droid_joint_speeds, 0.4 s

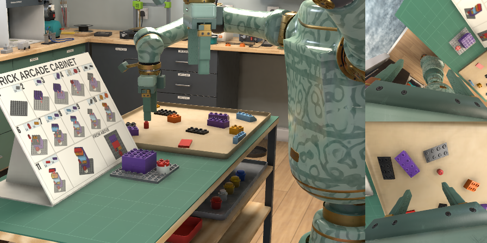R joints 107 60 -108 101 -120 98 28, 484 -351 68, -3 -5 -100, -30 -95 6, 77. L joints 142 44 -110 104 160 -116 94, 446 216 307, 0 0 -100, 0 -100 0, 110. Torso joints 290. Base. Camera 664 1408 499, -15 -96 -25, -99 15 1

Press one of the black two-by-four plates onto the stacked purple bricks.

[-0.08, -0.05, 0.02, -0.63, 0.19, -0.14, -0.73, 0.30, 0.00, 0.00, 0.00, 0.00, 0.00, 0.00, 0.00, 0.00, 0.000, 0.000, 0.001, 0.000]
